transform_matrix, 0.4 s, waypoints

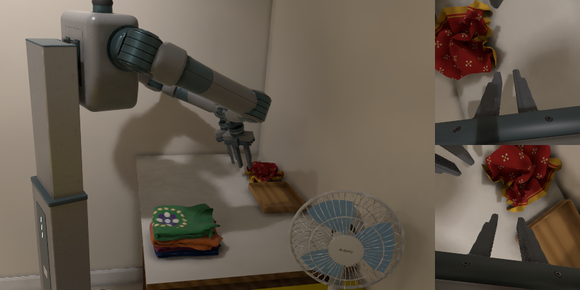R 687 -21 871, 33 -3 -94, 39 -90 16, 36. L 737 107 844, 26 -18 -95, -88 37 -31, 22. Base. Camera -457 -1351 1539, 56 76 -32, 81 -58 5
right matrix: 0.857 0.394 0.333 0.687 0.426 -0.904 -0.027 -0.021 0.290 0.165 -0.943 0.871; gripper: 0.036
left matrix: -0.403 -0.878 0.256 0.737 -0.913 0.366 -0.181 0.107 0.065 -0.307 -0.950 0.844; gripper: 0.022
base: 0.000 0.000 0.000

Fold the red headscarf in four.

right matrix: 0.949 0.059 0.309 0.695 0.062 -0.998 -0.001 -0.026 0.308 0.020 -0.951 0.856
left matrix: -0.403 -0.887 0.225 0.748 -0.913 0.370 -0.173 0.101 0.070 -0.275 -0.959 0.829
base: 0.000 0.000 0.001
